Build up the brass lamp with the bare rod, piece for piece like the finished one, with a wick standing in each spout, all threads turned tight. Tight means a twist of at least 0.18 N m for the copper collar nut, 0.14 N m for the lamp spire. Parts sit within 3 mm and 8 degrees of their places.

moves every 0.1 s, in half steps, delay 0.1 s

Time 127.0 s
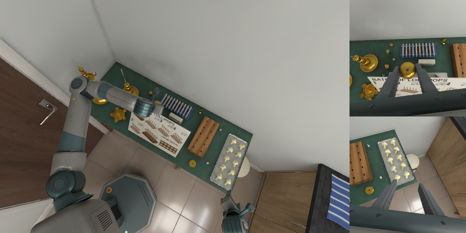C570 R597725220542587526553500415060e565645120 L491722349517587546594499466045e401683346

L388484609502470499500
L388484609500472500500
L388482609500472500500
L388482609501472502500
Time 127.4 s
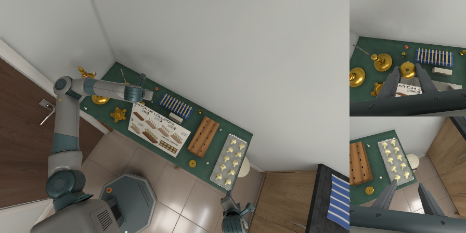C570 R597725220542587526553500415060e565645120 L473720367510587549598499481045e385683344

L388482609503472501500
L388480609503474501500
L388478609502474499500
L387476607502476499500
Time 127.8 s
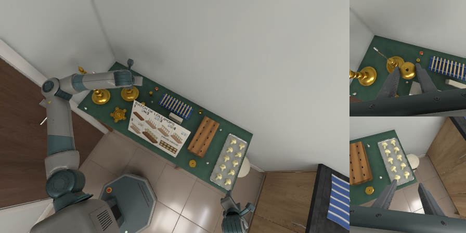C570 R597725220542587526553500415060e565645120 L456718384502587550600500495045e373683341

L392474604502476499500
L400474597503478501500
L421484577501482502500
L444498551501488502500
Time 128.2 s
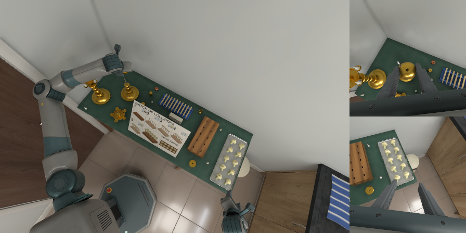C570 R597725220542587526553500415060e565645120 L440715401497587549600499508045e366682338

L469504526
hold
hold
hold
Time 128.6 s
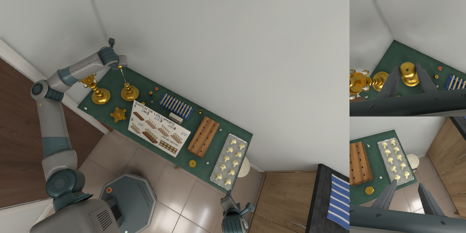C570 R597725220542587526553500415060e565645120 L433716408493587549599500513045e364682338

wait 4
L503494493
hold
hold
hold
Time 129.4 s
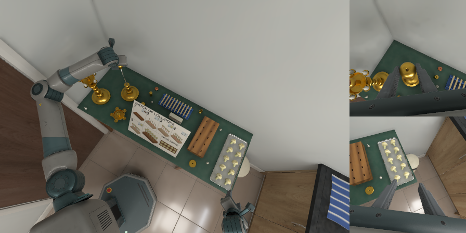C570 R597725220542587526553500415060e565645120 L433716408493587549599500514045e365682338

hold
L497504495
L496514493
L496528493
L497540495
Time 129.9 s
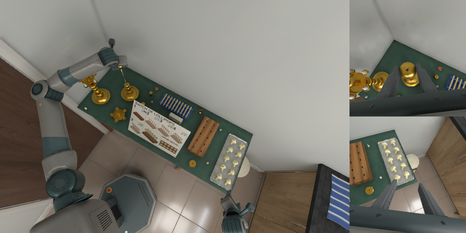C570 R597725220542587526553500415060e565645120 L433716408493587549599500514045e364683338

L498556497
L500572496
L500598496
L500622496
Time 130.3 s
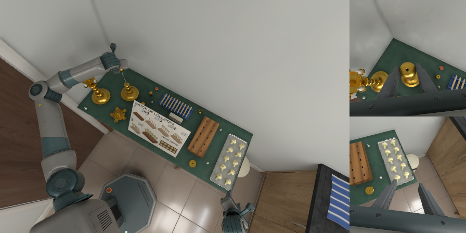C570 R597725220542587526553500415060e565645120 L433725408493587549599500514045e362683337

L497644495
L497652495
L497640495
L497622495
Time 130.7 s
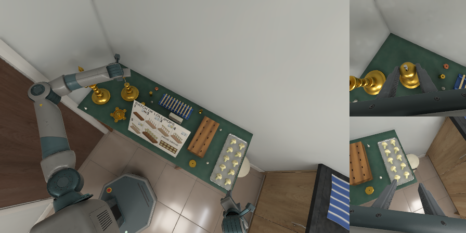C570 R597725220542587526553500415060e565645120 L433745408493586550599500513045e361685336

L497594495
L497568495
L497542495
L497524495500498500515
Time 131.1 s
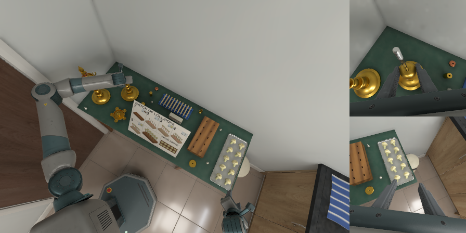C570 R597725220542587526553500415060e565645120 L433762408493587550599500513045e362687337

L497512495
hold
L501500497
hold
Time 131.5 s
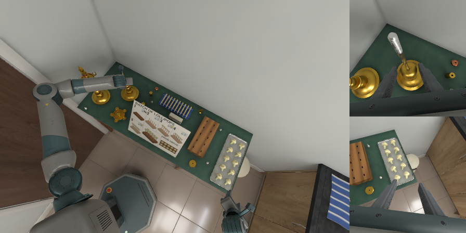C570 R597725220542587526553500415060e565645120 L432766407493587550599500514060e363688337

hold
hold
hold
L500488493
L502478487
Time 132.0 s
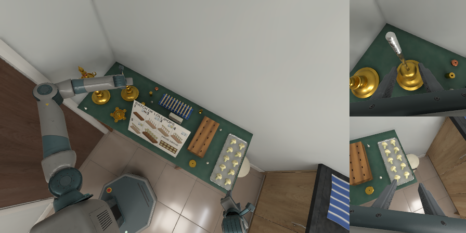C570 R597725220542587526553500415060e565645120 L432766407493587549599500514060e363688337

L501462478
L503450470
L503436463
L506424456500502500518
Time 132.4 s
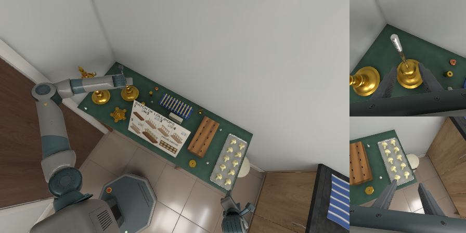C570 R597725220542587526553500415060e565645120 L433762405493587550599500514060e361687336

L509410450500506500500
L518398445500510500500
L530390442500512500500
L547386438500514500500
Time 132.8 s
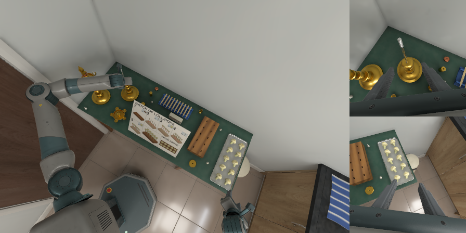C570 R597725220542587526553500415060e565645120 L434750398494587550599500512078e358684335

L574400433500516500500
L598420430500516500500
Re501502502 L618446425500518500500e591508538
L630466425500518500500e604506539
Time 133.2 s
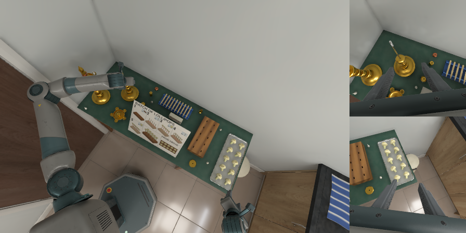C570 R597725220542587526553500415060e565645120 L444734389499586550600499503078e362684337

L634478424500518500500
L636486423500520500500
L636494423500520500500
L636498423500520500500
